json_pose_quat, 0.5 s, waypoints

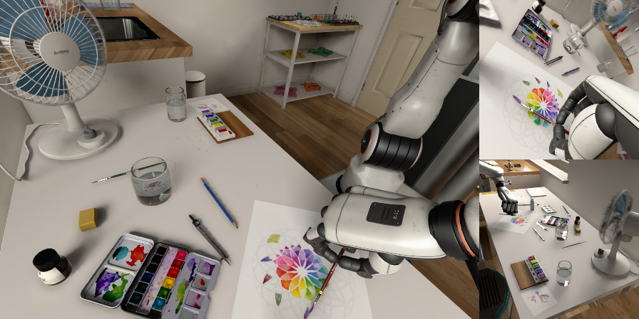R 403 156 37, -19 -10 -98, 47 -88 0, 0, tips 24 56 155, 27 77 156, 9 64 89, -15 61 80, -31 57 75. Base. Camera 686 247 436, -41 -66 -63, -87 48 7
{"arm": {"position": [0.403, 0.156, 0.037], "rotation": [0.027, 0.965, 0.239, -0.107], "gripper": 0.000, "thumb": [0.024, 0.056, 0.155], "index": [0.027, 0.077, 0.156], "middle": [0.009, 0.064, 0.089], "ring": [-0.015, 0.061, 0.080], "little": [-0.031, 0.057, 0.075]}, "base": [0.000, 0.000, 0.000]}

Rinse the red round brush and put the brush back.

{"arm": {"position": [0.395, 0.153, 0.041], "rotation": [0.027, 0.964, 0.238, -0.111], "thumb": [0.026, 0.061, 0.152], "index": [0.028, 0.072, 0.153], "ring": [-0.014, 0.061, 0.080], "little": [-0.031, 0.056, 0.075]}}
